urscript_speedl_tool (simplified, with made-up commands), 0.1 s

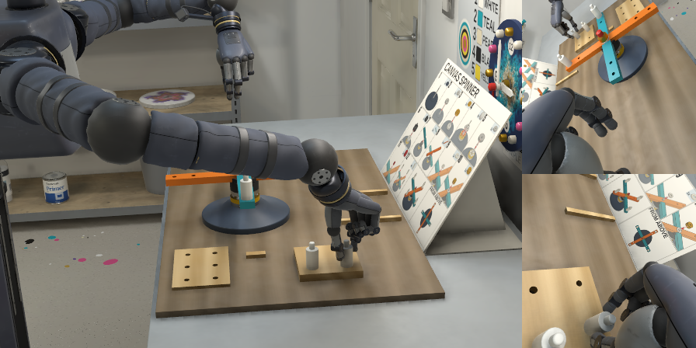R 121 661 1366, 0 100 0, 65 0 76, 13, tips 16 27 125, 15 66 126, 7 44 74, -10 40 66, -21 39 60. L -94 530 1956, 0 100 1, -25 -1 97, 44, tips 15 -17 125, 23 -76 125, 6 -76 125, -10 -40 66, -22 -39 60. Base. Camera 1569, -2 35 94, 100 4 0

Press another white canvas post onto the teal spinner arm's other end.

right: speedl(in_tool([0.000, 0.000, 0.000, 0.00, 0.00, 0.00]), a=5)
right: rq_move(240)
right: set_thumb([-0.001, 0.015, 0.000])
right: set_index([0.000, -0.016, 0.000])
right: set_middle([0.000, 0.000, 0.000])
right: set_ring([0.000, 0.000, 0.000])
right: set_little([0.000, 0.000, 0.000])
left: speedl(in_tool([0.000, 0.000, 0.000, 0.00, 0.00, 0.00]), a=5)
left: rq_move(135)
left: set_thumb([0.000, 0.000, 0.000])
left: set_index([0.000, 0.000, 0.000])
left: set_middle([0.000, 0.000, 0.000])
left: set_ring([0.000, 0.000, 0.000])
left: set_little([0.000, 0.000, 0.000])
set_base([0.000, 0.000, 0.00])
